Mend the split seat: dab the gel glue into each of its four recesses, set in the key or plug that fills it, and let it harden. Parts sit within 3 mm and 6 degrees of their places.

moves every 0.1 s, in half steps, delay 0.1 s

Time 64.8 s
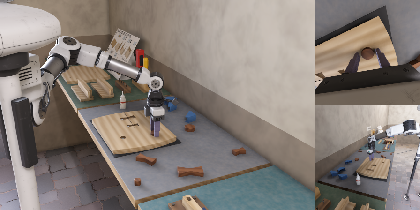C522 R499663574500600501528500404049e415574564

R492452451e482472494
R486466421e477492500
R483484401e478506503
R482494389e488500501
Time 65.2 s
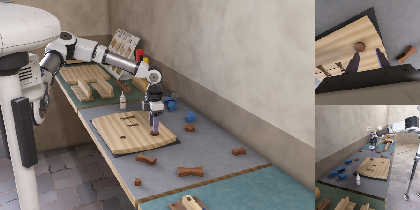C522 R498655565500600501528501404049e412569563

R482494387e497506503
R482494389e501512504
R481496389e509508502
R481496389
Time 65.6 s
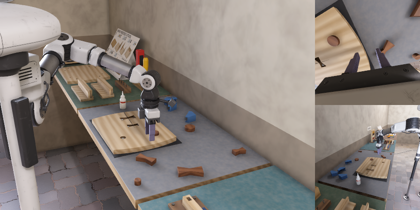C522 R494653542501600501528501404049e410571564

R482494389
R482496389e536504497
R482496389e543522499
R481496389e550516496
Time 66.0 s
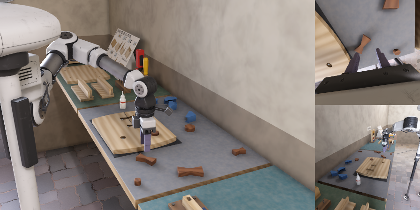C522 R491653519501600501528501404049e416570563

R481496391e559500487
R483502401
R487512417
R492524452
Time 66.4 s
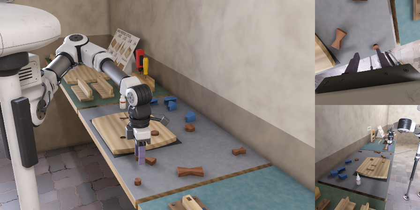C522 R487652497501600501528501404049e427571561

R498530482
R500524498
R500514500
R500508500
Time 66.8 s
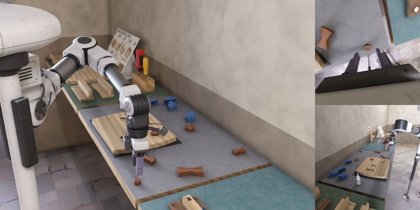C522 R486657491501600501528500404049e434573559

hold
hold
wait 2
R500512502
R500526502
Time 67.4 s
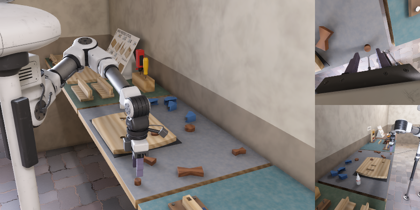C522 R486658491501600500528500404049e434573559

R500538500
R500542500500500500483
R500536500
R502524500
